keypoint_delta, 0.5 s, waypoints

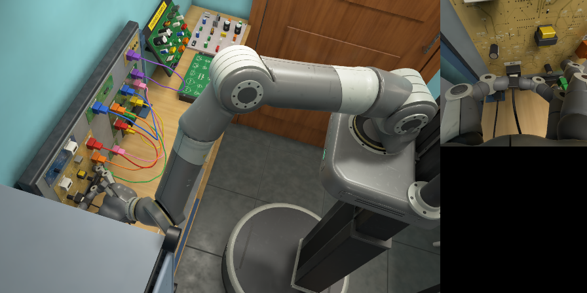R -272 965 437, -84 46 28, 37 11 92, 11, tips 0 -18 155, 30 95 176, 0 16 158, -30 94 176. Base. Camera 1946, 10 83 56, 99 -11 0

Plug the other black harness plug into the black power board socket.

R493500509501500499492500480t500519490i500500500m500467479r500501500 B500500500
